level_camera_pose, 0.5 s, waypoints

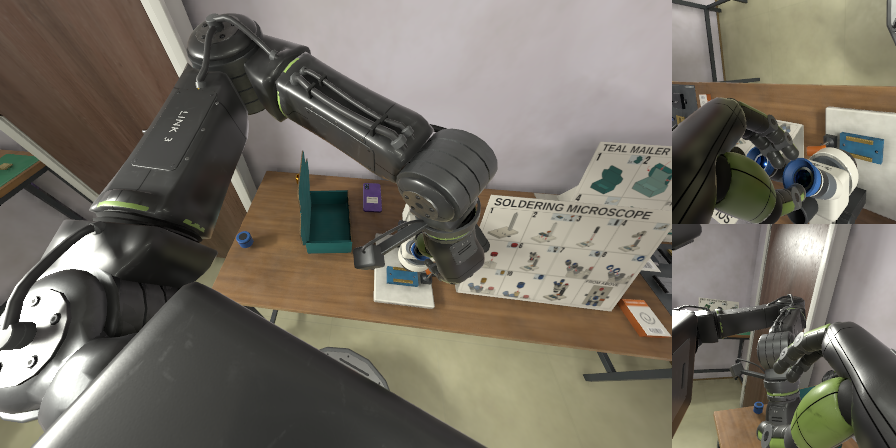R 249 114 60, -71 71 -4, -58 -54 61, 46, tips 15 16 124, 24 77 126, 7 77 125, -10 40 66, -21 39 59. L 161 348 197, 5 81 59, -63 -44 64, 21, tips 15 -29 124, 24 -65 125, 6 -65 125, -10 -40 66, -21 -39 59. Base. Head 26 53. Camera 662, 0 80 60, 100 0 0
R562529265429571496442446561046t500500500i500500500m500500500r500500500l500500500 L540587299505581559437456564021t500500500i500500500m500500500r500500500l500500500 B500500500 E500500

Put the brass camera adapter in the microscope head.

Ri500501500m500501500 L540566294505581559437457565066t500523500i500478500m500479500 E499500
